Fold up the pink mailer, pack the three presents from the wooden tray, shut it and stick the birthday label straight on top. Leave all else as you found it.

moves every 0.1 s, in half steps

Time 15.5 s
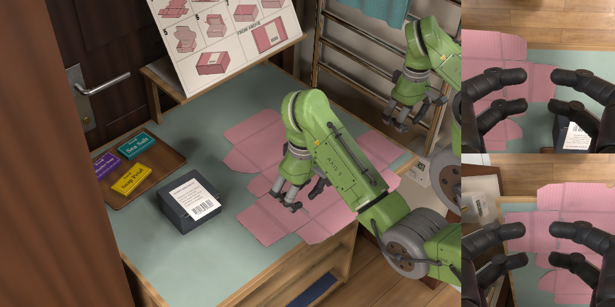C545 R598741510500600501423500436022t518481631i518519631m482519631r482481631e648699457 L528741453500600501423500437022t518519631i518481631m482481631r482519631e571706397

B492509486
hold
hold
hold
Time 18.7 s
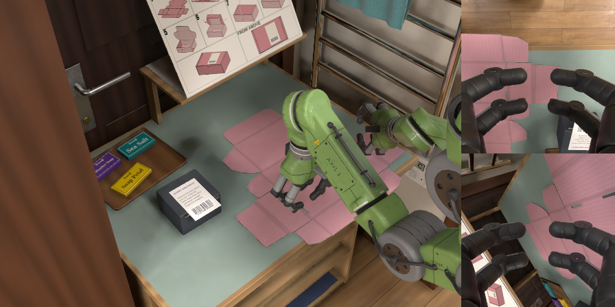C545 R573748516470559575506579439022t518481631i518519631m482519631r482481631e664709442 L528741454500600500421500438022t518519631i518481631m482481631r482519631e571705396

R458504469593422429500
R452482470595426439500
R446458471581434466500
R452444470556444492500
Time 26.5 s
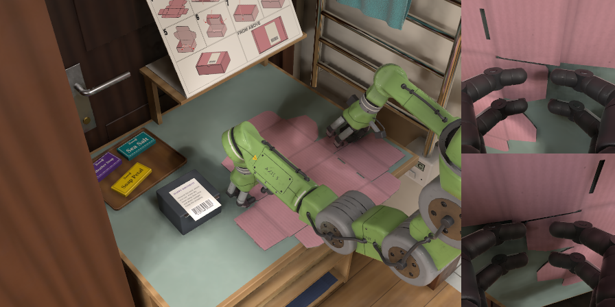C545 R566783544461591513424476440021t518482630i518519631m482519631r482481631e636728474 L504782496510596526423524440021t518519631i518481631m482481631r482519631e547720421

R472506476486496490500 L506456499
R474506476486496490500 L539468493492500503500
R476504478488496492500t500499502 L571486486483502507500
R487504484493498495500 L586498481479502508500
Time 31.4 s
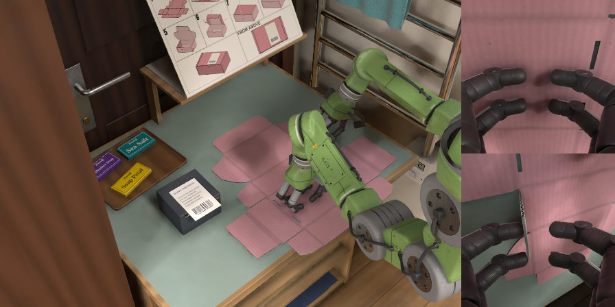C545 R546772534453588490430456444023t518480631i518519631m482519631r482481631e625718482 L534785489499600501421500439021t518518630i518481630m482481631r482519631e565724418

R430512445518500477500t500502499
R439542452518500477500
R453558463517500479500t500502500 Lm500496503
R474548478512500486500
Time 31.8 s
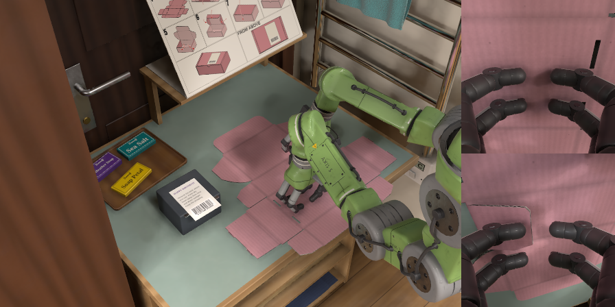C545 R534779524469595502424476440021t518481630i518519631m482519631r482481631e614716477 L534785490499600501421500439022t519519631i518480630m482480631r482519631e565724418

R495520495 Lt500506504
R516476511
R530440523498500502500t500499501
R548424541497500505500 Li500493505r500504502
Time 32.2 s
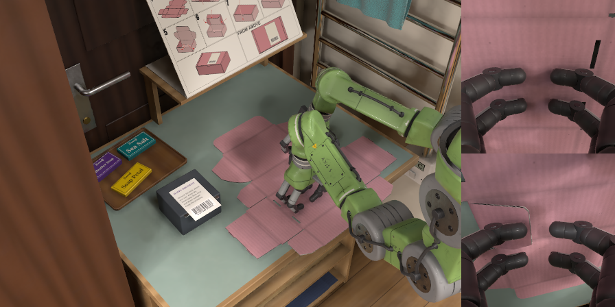C545 R536775526471596504423479439020t518482630i518519631m482519631r482481631e615716476 L534785490500600501421500439022t519519631i518480630m482481631r482519631e565724418

R564432544494500503500 Lm500497503
R579464509487498496500t500499500
R588498467482494489500 Li500493505
R590514446481492485500 Lr500503502
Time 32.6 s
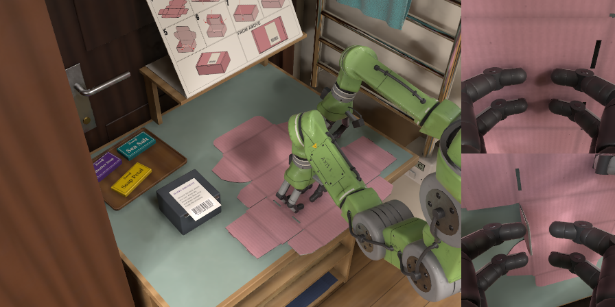C545 R552767527472596496424475440022t518481631i518519631m482519631r482481631e624716476 L534785490500600501421500439022t519519631i518481631m482481631r482520631e565724418

R592516444481494485500 L503524491t499505504
R592518444479494483500 Lm500496502
R584516447481494485500
R553510466488496490500 Lr500502502
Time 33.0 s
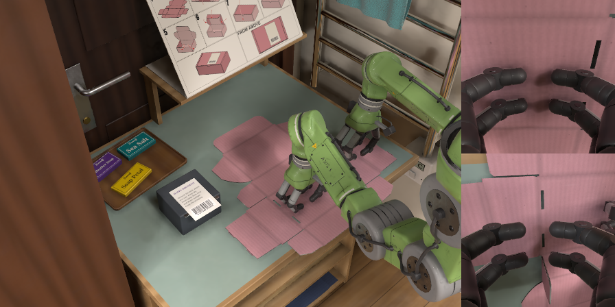C545 R571770514482597483424476440022t518481631i518519631m482519631r482481631e634718469 L534785490500600501421500439022t518519631i518481631m482481631r482520631e564724419

R520506486493498495500
Li500493504
hold
Lt500505503
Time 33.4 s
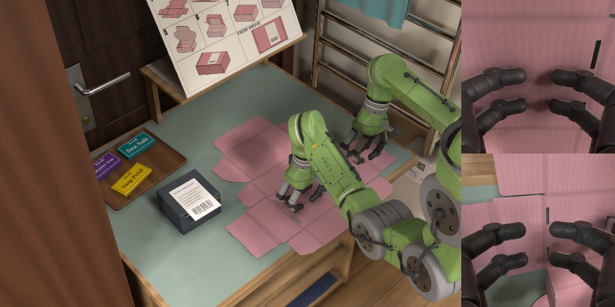C545 R574771513484597480424475440022t518481631i518519631m482519631r482481631e635718468 L534785490500600501421500439022t518519631i518481631m482481631r482520631e564724419

R500500500 Lr500502502
R520504488495498497500e507506495
R557510464488496490500e525508479 Lt501504504
R582516447483494487500 Lr500501502
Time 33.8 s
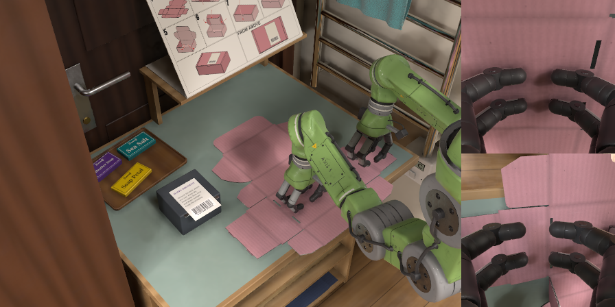C545 R579772509488596476424475440022t518481631i518519631m482519631r482481631e637719466 L534785490500600501421500439023t518519631i518481631m482481631r482520631e565724418

R589516442481494485500
R571514453483494487500
R535506478
hold
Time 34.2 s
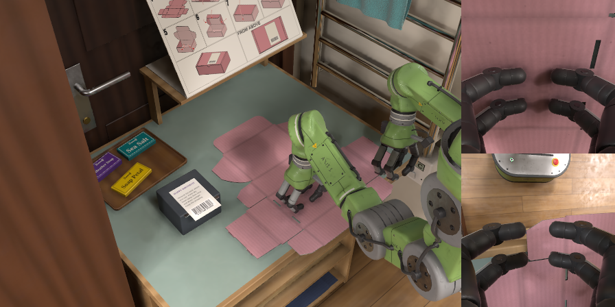C545 R594774500496594467424475440022t518481631i518519631m482519631r482481631e644718461 L534785490500600501421500439023t519519631i518480631m482480631r482519631e564723419

Lt500504503
Lm500497502
Li500494504
hold
R498502498
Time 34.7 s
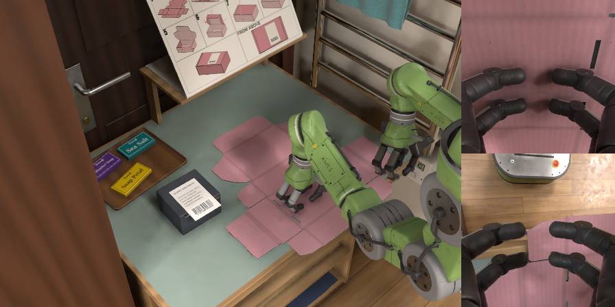C545 R594774500496594466424475440022t518481631i518519631m482519631r482481631e644718461 L534785490500600501421500439023t519519631i518480631m482480631r482519631e564723419

Lm500498502
Lr500501501
Lt499504502
Li500495504
R500504502
R499522504 Lt500503502
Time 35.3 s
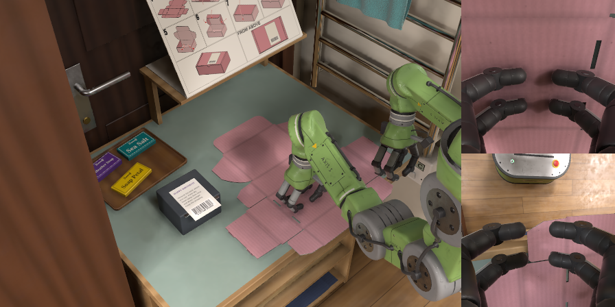C545 R594775500496594466424475440022t518481631i518519631m482519631r482481631e644718461 L534785490500600501421500439023t518520630i518481630m482481631r482520631e564723418

R495542505500498500500
R494544503 Lt500502502
R496534499 Lr500500501
R497520496
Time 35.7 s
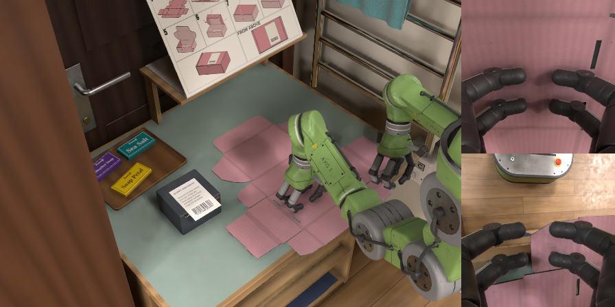C545 R593783500497594466425475439022t518481631i518519631m482519631r482481630e643722462 L534785490500600501421500439023t518520630i518481630m482481631r482520631e565723418

R495508497 Lt500501502
R493506493 Lm500498501
R490504492
R490504492 Lt501501502
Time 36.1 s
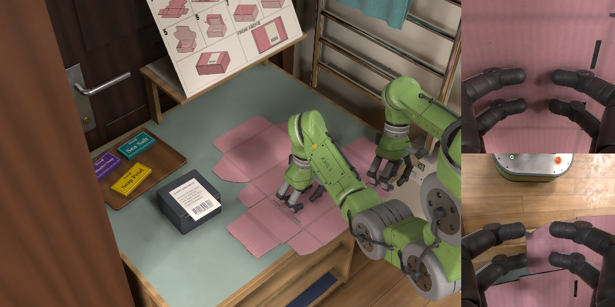C545 R592784499497594467425476439022t518481631i518519631m482519631r482481629e643723461 L534785490500600501421500439023t518520630i518481630m482481631r482520630e564723419

R492504491r500499502 Li500495505
R493504493 Lt501500502r500499502
R493502493496500503500
R495498495488498512500r500502502
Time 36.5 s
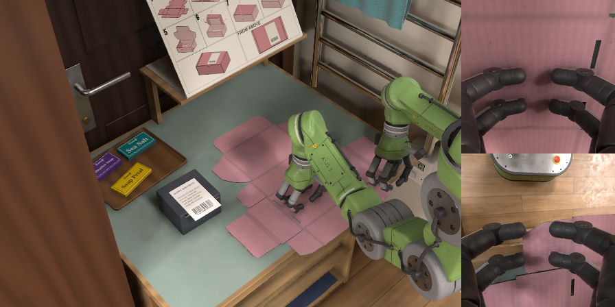C545 R591783499495594466425474439022t518481631i518519631m482519631r482477631e643723461 L534785490500600501421500439023t519519631i518481631m482480631r482519631e564723419

R497494496479498522500r500504502 Lr500499501
R499490496476500526500 Lt500501501
R497486496476500526500r500507500
R497482494478498526500r500509498
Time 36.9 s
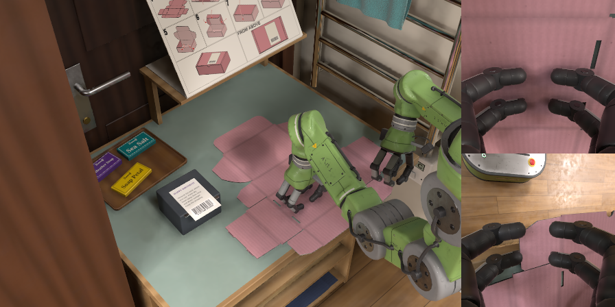C545 R591780499479585452432452445022t518481631i518519631m482519631r482474634e645722463 L534785490500600501421500439023t519519630i518481631m482481631r482519631e564723418

R495478495480498524500r500511497
R490476492487498517500r500513495 Lt499500501m500499501
R484474489491500508500r500514495
R481476485r500515495
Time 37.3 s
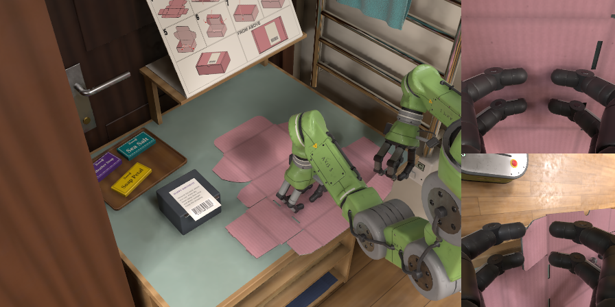C545 R590774498471579446436442450022t518481631i518519631m482519631r482479630e646719465 L534785490500600501421500439022t518519630i518482630m482481631r482519631e564723418

R484484489498498500500r500514496 Lt500499501
R503514506508496490500 Li500493505
R524544520517498479500r500503501
R517550513518500475500r500499502
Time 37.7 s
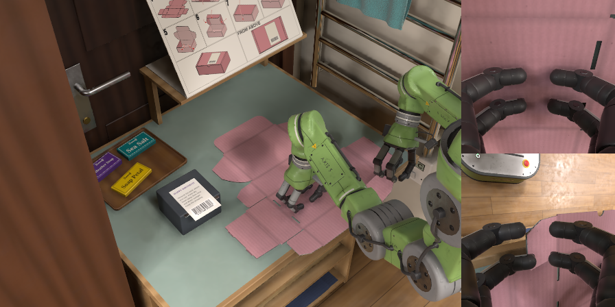C545 R592777499477584451433450446022t518481631i518519631m482519631r482490627e645720464 L534785490500600501421501439021t518518630i518481631m482480631r482518631e564723418

R500540500519498479500r500493503
R486522490r500492503 Lr500501501
R481504485502500500500r500491503 Lm500500502
R483490485490500510500r500492503
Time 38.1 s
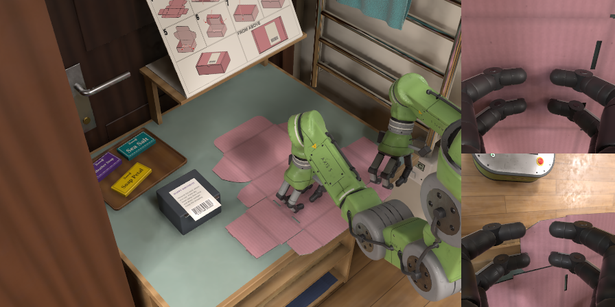C545 R590782498485589457429460442022t518481631i518519631m482519631r482482630e644722462 L534785490500600501421501439021t518518630i518481631m482480631r482518631e564723419

R483478487481500520500
R479464483r500497501
R474456476r500501500 Lt500501500m500501501r500501501
R460458468503500495500r500502499 Lr500501501
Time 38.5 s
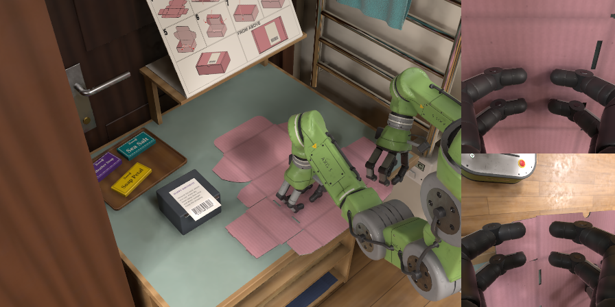C545 R585774493478585452432451445022t518481631i518519631m482519631r482479631e644719462 L534785490500600501421501439021t518519630i518481630m482481631r482519630e564723418

R448468460510500486500e482492489
R439490450517500479500 Lt500500501
R432514445518500477500 Li500492504
R439540452518500477500r500501500
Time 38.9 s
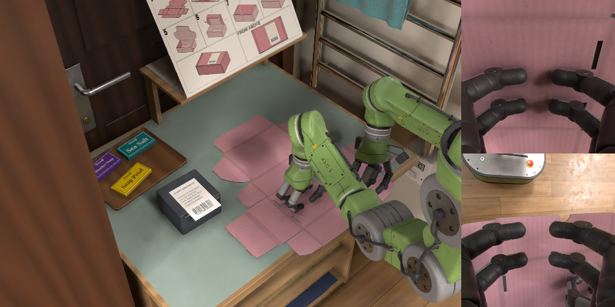C545 R572774483492592463426469440022t518481631i518519631m482519631r482480631e639719460 L534785490500600501421501439021t518519630i518481630m482481631r482519630e565724418

R453556463517500479500
R474548480510500488500 Li500492505r500501502
R493520495
R514474512 Lt500501502
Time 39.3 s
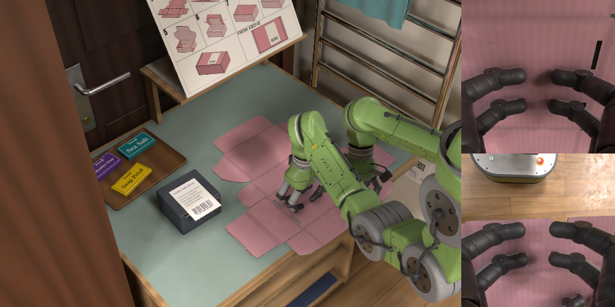C545 R568781480500595468424479438022t518481631i518519631m482519631r482481631e633721459 L534785490500600501421501439021t518518630i518481630m482481630r482519630e565724418

R531438525 L503516493r500502502
R547424539497500505500 L501484494
R555430549497500505500 L493450493498496498500
R528456556511502502500 L461442495499482492500t500500499i500498502r500501500
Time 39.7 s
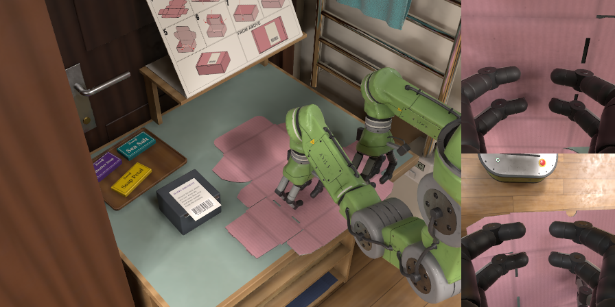C545 R577766489497595468424477439022t518481631i518519631m482519631r482481631e638714459 L533779489501600500422501437029t518519632i518474635m482481632r482520632e564722418

R491482556526502498500 L430460494497466484500i500505497m500500499r500499499
R469496558534502494500 L407482492497458480500i500506496
R465500555534502496500 L408494494499460482500i500505496r500499499
R479500534524502498500 L440498494500476488500i500503498
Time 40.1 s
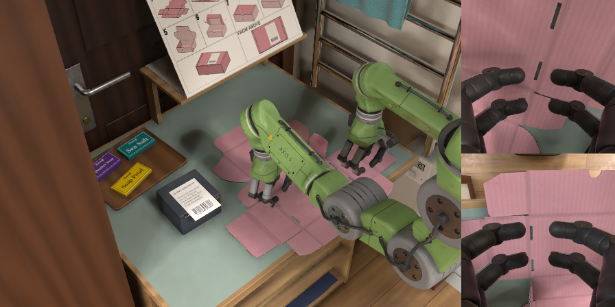C545 R571766501499599490423493437022t518481631i518519631m482519631r482481631e633716462 L514776488515599500444509418023t518519630i518480631m482481631r482519631e552714424

R496498511 L481496495499492496500
hold
hold
L504498499500500502500
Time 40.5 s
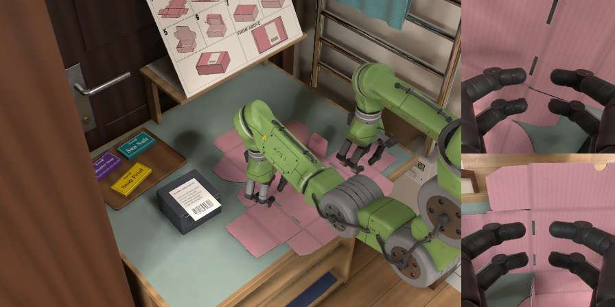C545 R571765502499600492423494437022t518481631i518519631m482519631r482481631e633716462 L514775487515599500445509417022t518519630i518481631m482481631r482519631e550713425

hold
R490508514504500499500 L478500500499490496500
R476518539512502498500 L440500496498474488500
R468526550514502500500 L432498495500472486500
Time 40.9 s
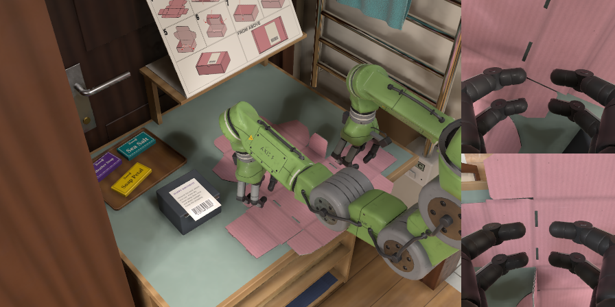C545 R568768507500600497422498437022t518481631i518519631m482519631r482481631e630717464 L506775487521598501456511411022t518519630i518481631m482481631r482519631e545710427

R471530544510500500500 L463496496501484492500
R484522527 L493498495
R498508511
L506496497500500502500
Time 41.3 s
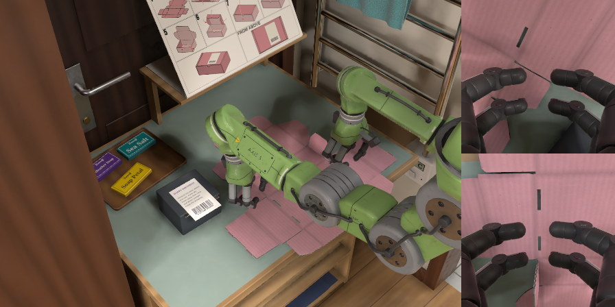C545 R565772513500600500422500437022t518481631i518519631m482519631r482481631e626718467 L503775487523597502459512409022t518519630i518481631m482481631r482519631e540708427

hold
hold
hold
R502460498e493492505 L521480503501508504500
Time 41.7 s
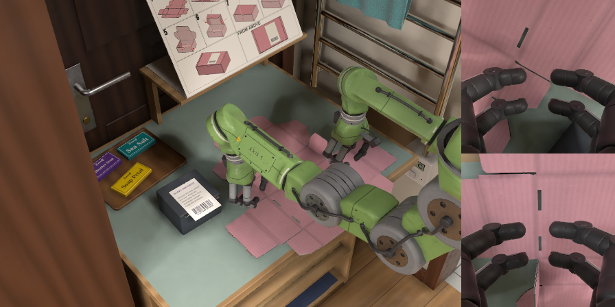C545 R565772512500600500422500437022t518481631i518519631m482519631r482481631e627718467 L504775487522597502459511410022t518519630i518481631m482481631r482519631e541708428

R509422494498500500500 L545462502502518510500
R534424486490500502500e497480505 L567470503502526514500e553522487
R563450475478498502500e507498505 L579490501500532514500e556534486
R580476468472498503500 L582498504501534516500
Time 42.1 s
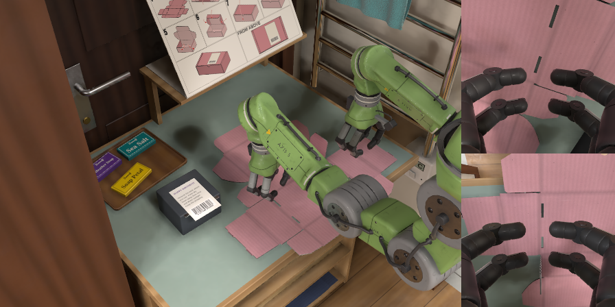C545 R571758509499600493423494437022t518481631i518519631m482519631r482481631e629716467 L516770488514599501443509418022t518519630i518481631m482481631r482519631e551712424

R586494467470498503500 L580500506501534516500
R587508465466498502500 L580504504501534516500
R579518466468498501500 L571508502500532514500
R558548474478498500500 L547524500501520508500
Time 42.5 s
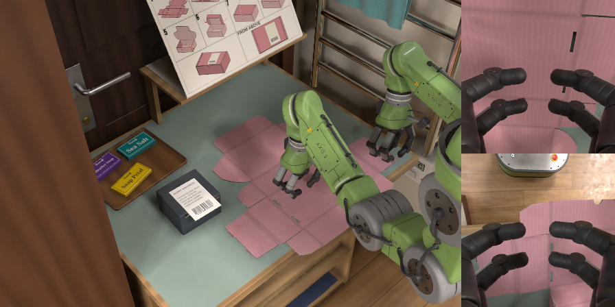C545 R589759502496596471424478439022t518481631i518519631m482519631r482481631e641713463 L532771489501600500424501435022t518519630i518481631m482481631r482519631e563718419

R534574484 L520542501500508502500
R513572492496500499500 L504556499
R504556497 L500560500
R502550498 L500556498
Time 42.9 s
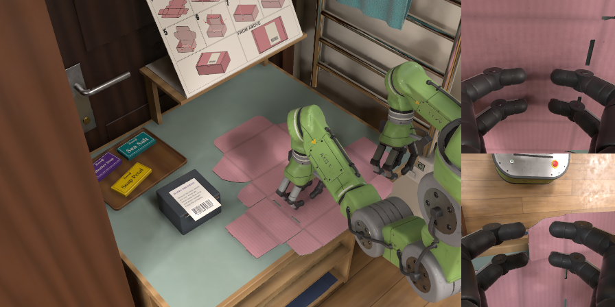C545 R593775500497594466424475440022t518481631i518519631m482519631r482481631e643721461 L534783489501600499422500438022t518519630i518481631m482481631r482519631e564722419

R502550498 L502544498
R501542496 L503524495
R499532496 L503520493500500500500
R496520499 L503520493
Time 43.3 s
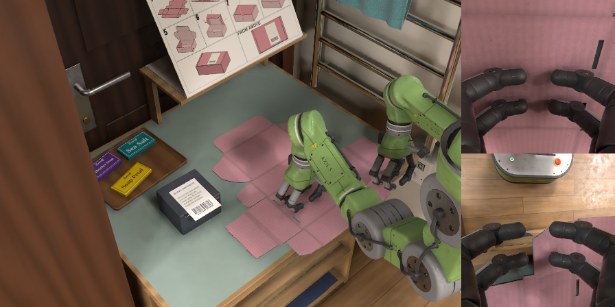C545 R593783499497594466424475440022t518481631i518519631m482519631r482481630e643727461 L534785490500600501422500438021t518519629i518481629m482482629r482519629e564723419

R493510497 Li500501500m500501500r500499500
R493504493 Lt500498500i500505499m500505499r500495499
R492504491r500499501 Lt500495499i500508497m500508497r500492497
R490504492 Lt500495499m500508497r500492497
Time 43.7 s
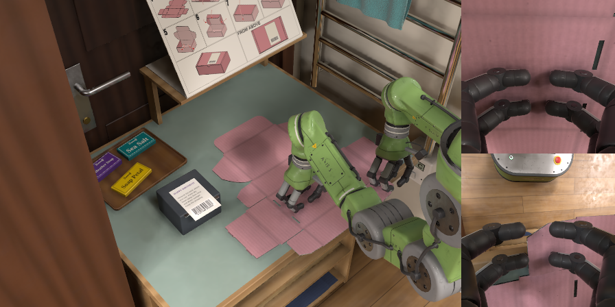C545 R591784499496594467424476440022t518481631i518519631m482519630r482481629e643727461 L534786490499600500422500438014t518516627i518486627m482487627r482514627e564723419

R492502491r500498502 Li500505499m500504499r500495499
R494502491 Lt500500502i500500501m500499501r500500501
R495502493496498503500 Lt500501503i500497503m500496503r500503503
R497498492488498512500r500501502 Lt500502503i500495503m500495503r500504503
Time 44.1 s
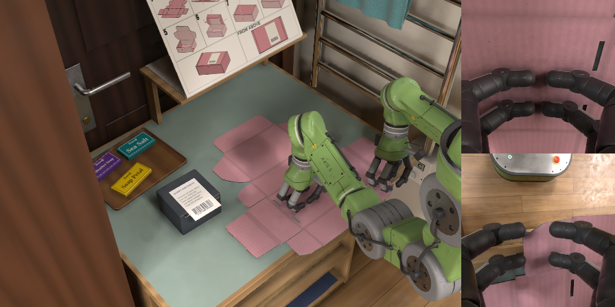C545 R591783498495594466425474440022t518481631i518519631m482519630r482478630e643727461 L534786490500600500422500438009t518514626i518489626m482489626r482511626e564723419

R499492494479500522500r500503502 Lt500503503m500495503r500505503
R499488496476500526500 Lt500503503i500494503m500494503r500506503
R499486496476500528500r500506501
R497482496478500526500r500507499 Lt500503503i500495503m500495503
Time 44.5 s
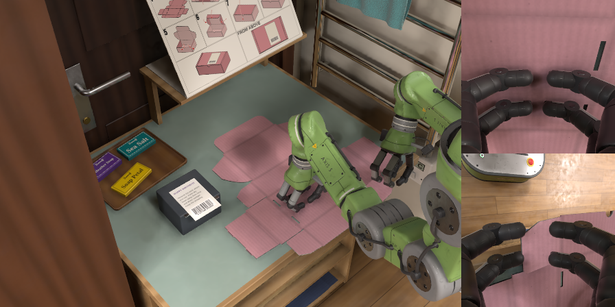C545 R591780498478585452431451446022t518481631i518519631m482519630r482476633e645726462 L534786490500600500422500438013t518515627i518487627m482487627r482513627e564723419

R495478495481498521500r500508498 Lm500495503r500505503
R492474491486498515500r500509498 Lt500503503i500495503
R488474488493500509500r500508498
R488474490
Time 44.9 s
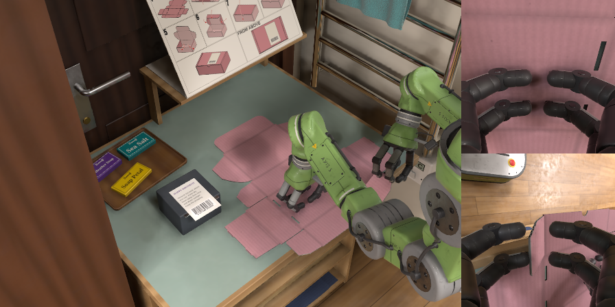C545 R589775497470579446437442449022t518481631i518519631m482519630r482483631e646724464 L534786490500600501422500438013t518516627i518486627m482486627r482514627e564723419

R493482493500500498500 Lm500496503
R512510510508498488500
R528538524517498479500r500501499
R521546517520500474500r500500499
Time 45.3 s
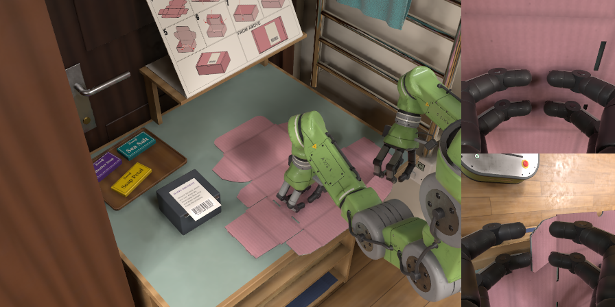C545 R592779499479585452431452445022t518481631i518519631m482519630r482485630e645725464 L534786490500600501422500438013t518515627i518486627m482486627r482514627e564723419

R502540500518500477500r500497500
R486522488
R481504483502500500500r500496501
R483492483490500512500 Li500496503
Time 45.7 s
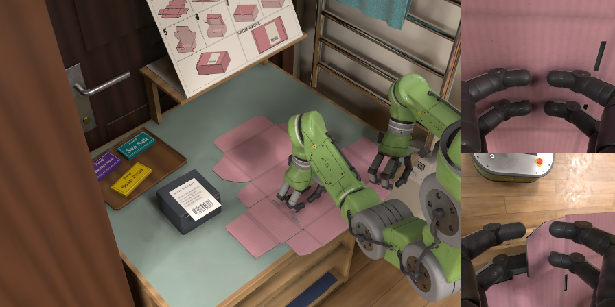C545 R590782497485589457428460443022t518481631i518519631m482519630r482482630e644727462 L534786490500600501422500438014t518515627i518486627m482486627r482514627e564723419

R485478484483500519500r500498501
R481464483487500517500r500498501
R474456478495500505500r500499500 Lr500504503
R460458466505500493500r500501500
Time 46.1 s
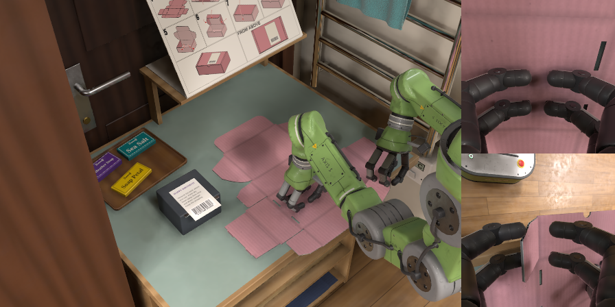C545 R585774493478585452432451446022t518481631i518519631m482519630r482479631e645724462 L534786490500600501422500438014t518516627i518486627m482486627r482514627e564723419

R448466458512500486500
R436488448515500479500
R434506446517500479500r500503499
R457510463512500486500
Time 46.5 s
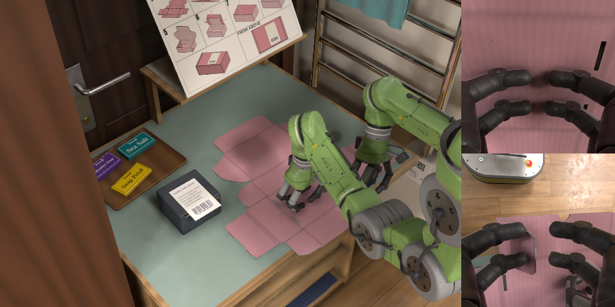C545 R572773483491592462426468441022t518481631i518519631m482519630r482480631e639722460 L534786490500600501422500438014t518516627i518486627m482486627r482514627e564723419

R485504486r500503499
hold
Rr500502499
hold
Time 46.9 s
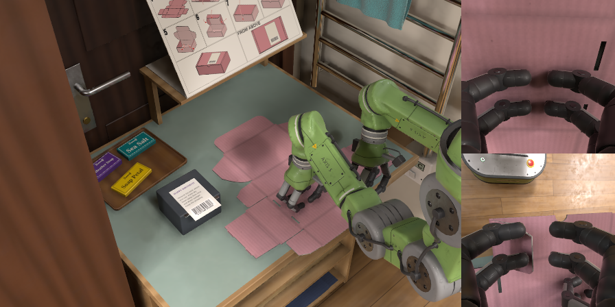C545 R572773483492592462426469441022t518481631i518519631m482519630r482482630e638722459 L534786490500600501422500438014t518516627i518486627m482486627r482514627e564723419

R491512493504500497500
R474542480510500488500
R469554475511500484500
R481538483r500499500
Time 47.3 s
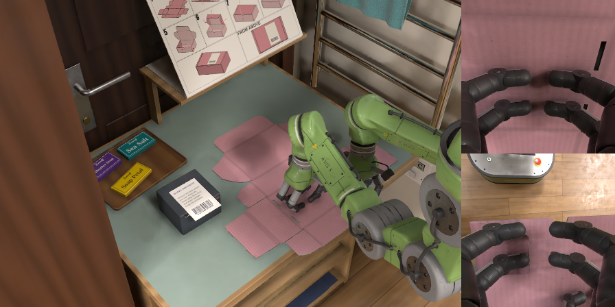C545 R567781479499595468423479439022t518481631i518519631m482519630r482483629e634724459 L534786490500600501422500438014t518516627i518486627m482486627r482514627e564723419

R500500500r500499501
R521460515
R538430530r500498502 L501498494
R554424543497500505500 L499460494
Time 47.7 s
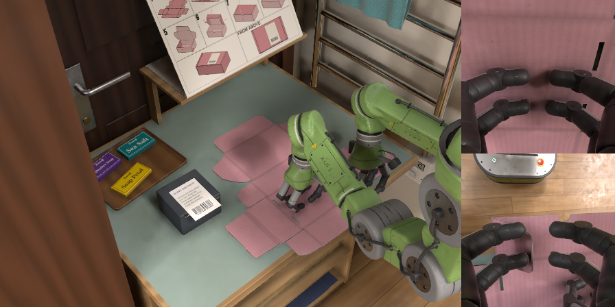C545 R573771484498595468424478439022t518481631i518519631m482519630r482481631e635721459 L534785489500600500422500438018t518518629i518483629m482483629r482517629e565723419

R545438551503500504500 L481438495499492496500t500502502
R513466555518500499500 L446444495498476488500t500501501i500498501m500498501r500502501
R481490556530502497500 L419470492497464482500
R465498559534502496500 L403488492497460480500
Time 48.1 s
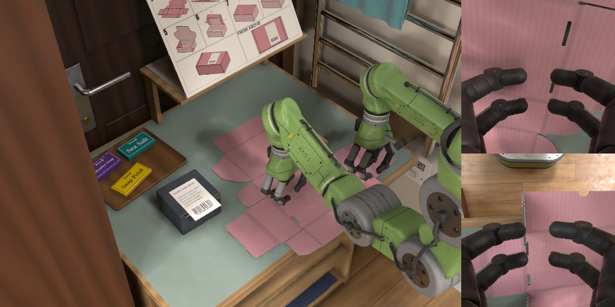C545 R575766494497598479423484438022t518481631i518519631m482519630r482481631e636718461 L524776489507600500432505427022t518519631i518481630m482481630r482519631e558717422

R464504561534502496500 L401496491499460480500
R464516561530502497500 L403496490499460480500
R467524554522502498500 L423496491497466484500
R473528543 L462494494
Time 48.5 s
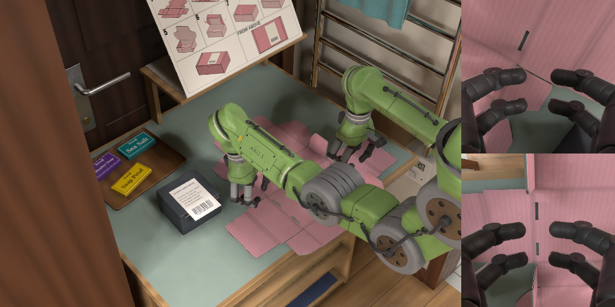C545 R567769508500600498422499437022t518481631i518519631m482519630r482481631e629721465 L504775487522597501457511410022t518519631i518481630m482481631r482519631e541708428

R485524529 L493496497
hold
hold
hold
